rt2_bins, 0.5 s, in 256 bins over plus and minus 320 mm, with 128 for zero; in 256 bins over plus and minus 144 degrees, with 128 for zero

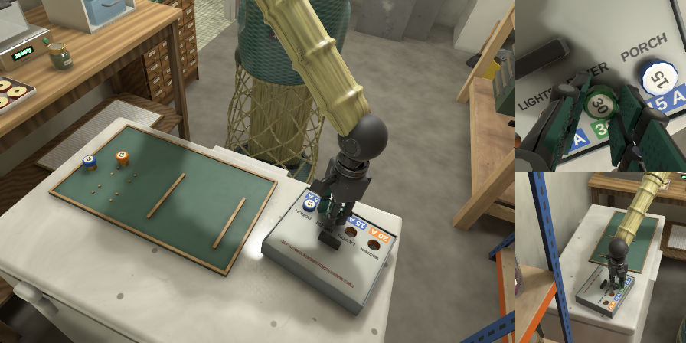R 714 249 75, 0 0 -100, -90 -44 0, 29. Base. Camera 1206 153 694, -67 -12 -73, -24 97 7

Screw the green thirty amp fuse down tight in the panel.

0 128 128 128 128 128 128 155 128 128 128
